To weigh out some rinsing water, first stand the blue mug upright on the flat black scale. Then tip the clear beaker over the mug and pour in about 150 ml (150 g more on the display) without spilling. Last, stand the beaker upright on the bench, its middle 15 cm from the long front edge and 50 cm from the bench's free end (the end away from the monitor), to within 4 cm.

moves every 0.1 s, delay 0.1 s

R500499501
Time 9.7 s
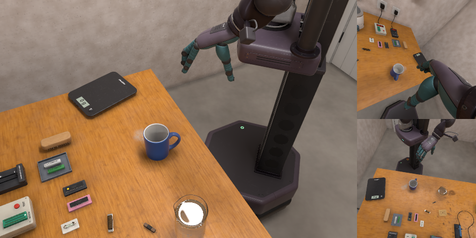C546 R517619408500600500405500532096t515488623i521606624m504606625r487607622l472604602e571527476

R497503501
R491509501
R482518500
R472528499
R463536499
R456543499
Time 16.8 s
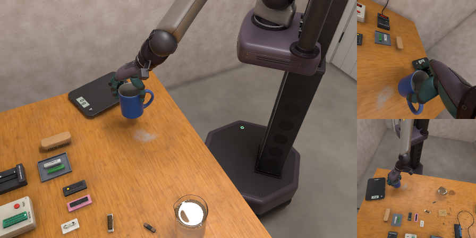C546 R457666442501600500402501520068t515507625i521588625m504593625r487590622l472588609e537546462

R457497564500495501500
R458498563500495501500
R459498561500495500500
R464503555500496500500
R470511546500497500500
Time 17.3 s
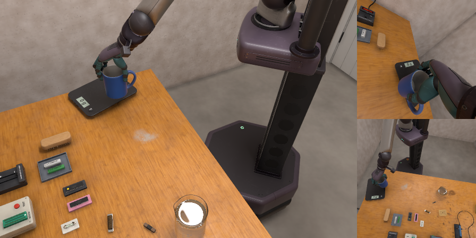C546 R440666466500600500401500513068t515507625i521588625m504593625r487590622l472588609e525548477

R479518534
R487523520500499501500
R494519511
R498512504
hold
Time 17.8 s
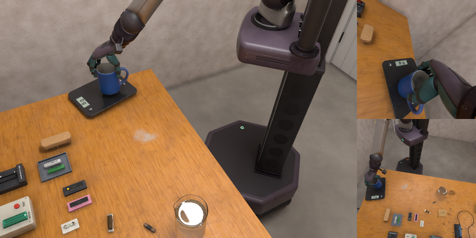C546 R434674474500600500401500511068t515507625i521588625m504593625r487590622l472588609e518554478

hold
hold
hold
R502500501
R502502501
R502504501
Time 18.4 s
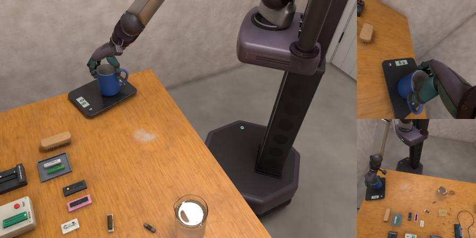C546 R434675475500600500401500512068t515507625i521588625m504593625r487590622l472588609e518554477

R501506500
R501506500
R501506500
R501506501
R501498501
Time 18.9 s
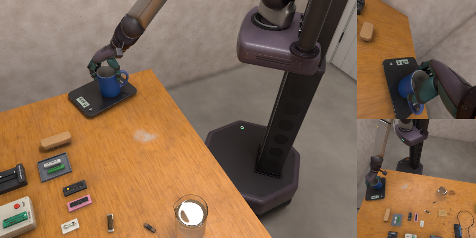C546 R434677474500600500401500512068t515507625i521588625m504593625r487590622l472588609e517556475

hold
hold
hold
hold
hold
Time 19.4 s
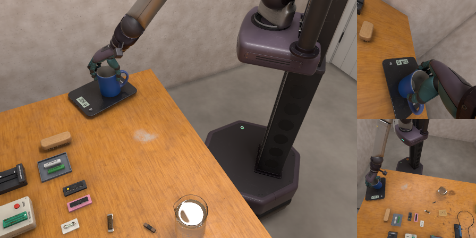C546 R434677475500600500401500512068t515507625i521588625m504593625r487590622l472588609e517556476

R502499501t499520498i500489500m500493500r501496500
Rt500506500i500497500m500498500r500499500
R502499501t500499500i500501500m500501500r500501500l500501500
Rt500497500i500504500m500504500r500504500l500503499
Rt500494500i500506500m500506500r500506500l500506498
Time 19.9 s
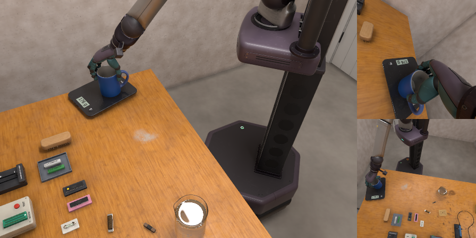C546 R434677475500600500401500512073t515504625i521590625m504595625r487592622l472589609e518556475

Rt500484499i500516499m500513500r500513500l500514494
Rt500484498i500513499m500510500r500510500l500514494
Rt500490498r500507500
Rr500504500
hold
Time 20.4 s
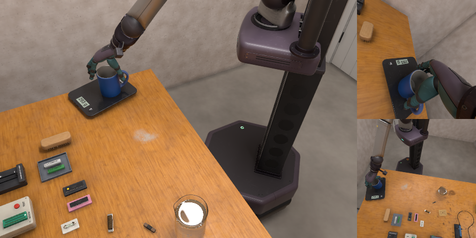C546 R434677475500600500401500512096t515488623i521605624m504607625r487605622l473604603e518556475

hold
hold
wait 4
R501496501
R501489501
R501478501499500500500
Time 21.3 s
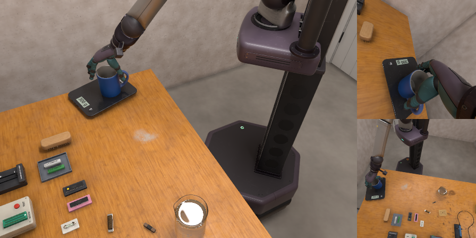C546 R434676475500600500401500512096t515488623i521605624m504607625r487607622l473604603e518555476

R503463500497500500500
R505452498493500499500
R512450490489501499500
R521457481485501498500
R531473470481501498500
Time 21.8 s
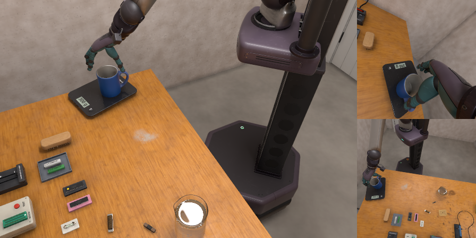C546 R436662473500600493401501512096t515488623i521605624m504607625r487607622l473604603e523544492

R539487461478502497500
R543498457476503497500
R545504455475504497500
R545507456474504497500
R546508456474505498500
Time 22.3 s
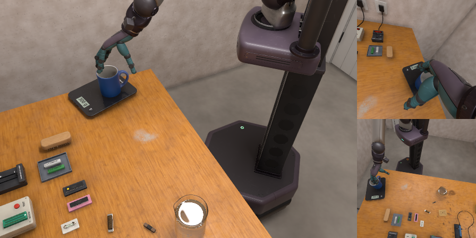C546 R450658457503593464401508514096t515488623i521605624m504607625r487607622l473604603e529540493

R546509455474506498500e508501469
R548509454475507499500
R549509451476508500500
R551509450477508501500
R552509448479508502500
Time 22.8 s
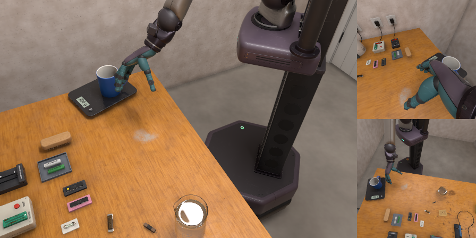C546 R468661437500576435403515518096t515488623i521605624m504607625r487607622l473604603e532541479

R553509448481509503500
R553509447484509505500
R554509446487509507500e524521439
R554509446490510509500e532524436
R555509445491510510500e539527435
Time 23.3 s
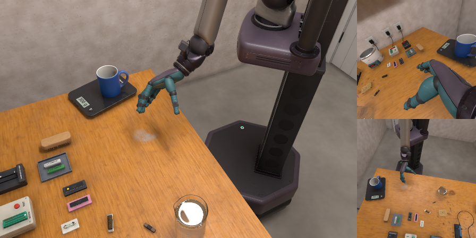C546 R487664415488559420404515526096t515488623i521605624m504607625r487607622l473604603e539548458

R555510445492512512500e543531437
R555510445493513512500e546534442
R555510445493516513500
R556510445493517512500
R554510447493519511500
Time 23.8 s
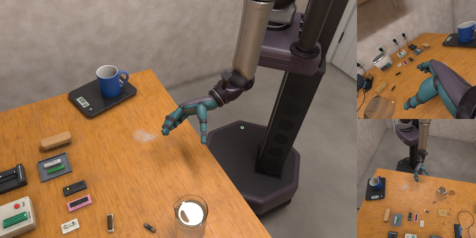C546 R507667392466547418408503540096t515488623i521605624m504607625r487607622l473604603e556560436

R550510449492520509500
R545512448491522508500e526551467
R538515446491523506500e517558470
R526519445491522505500
R513521447492519504500
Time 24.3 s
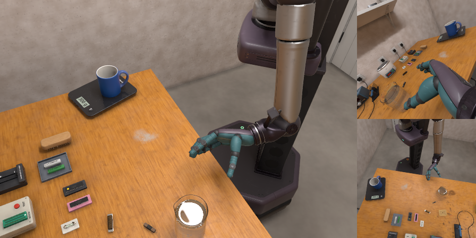C546 R523671371439533427423498564096t515488623i521605624m504607625r487607622l473604603e566580423

R500520457494513503500
R493516469496508502500
R491509483
hold
hold
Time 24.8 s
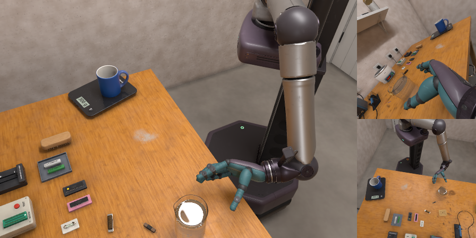C546 R523678357428526436434500575096t515488623i521605624m504607625r487607622l473604603e568595418

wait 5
R499499501
hold
hold
hold
R499500500
R494503496
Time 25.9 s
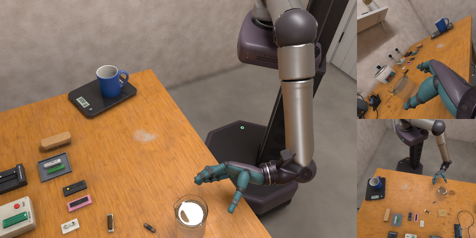C546 R522678357428526436434500575096t515488623i521605624m504607625r487607622l473604603e568595418

R488507490
R480512483
R474514478
R469513474
R468510473
